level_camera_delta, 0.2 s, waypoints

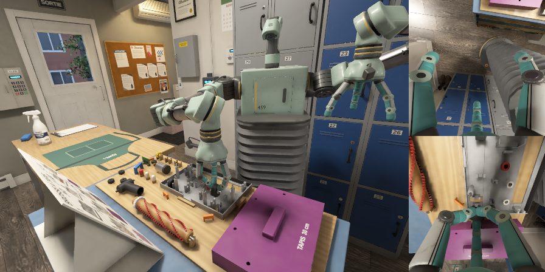R 4 340 501, 0 100 0, 94 0 34, 10, tips 0 -9 145, 6 2 146, -20 11 146. L 452 159 569, 0 100 0, -100 0 4, 142, tips 0 82 147, 71 -41 147, -71 -41 147. Base. Camera 445, -2 34 94, 100 7 0

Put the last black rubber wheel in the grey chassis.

R498531501499500500490t500507496i488495493m513493494 L499499501500500500500 B500500500
